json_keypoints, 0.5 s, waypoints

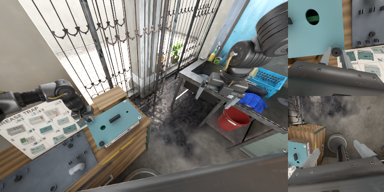R 358 -350 431, 0 0 -100, -58 -81 0, 110. L 512 306 156, 0 0 -100, -18 98 0, 32. Base. Camera 128 -12 772, 66 -10 -74, -15 -99 0
{"right": {"points": [358.2, -350.5, 550.9, 395.7, -297.6, 430.8, 319.9, -403.2, 431.0]}, "left": {"points": [512.0, 306.7, 275.9, 507.9, 331.9, 155.7, 517.1, 280.5, 156.0]}, "base": [0.0, 0.0, 0.000]}

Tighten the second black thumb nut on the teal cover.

{"left": {"points": [512.3, 306.7, 275.6, 519.2, 314.0, 155.6, 505.8, 299.2, 155.6]}, "base": [0.0, 0.1, 0.000]}
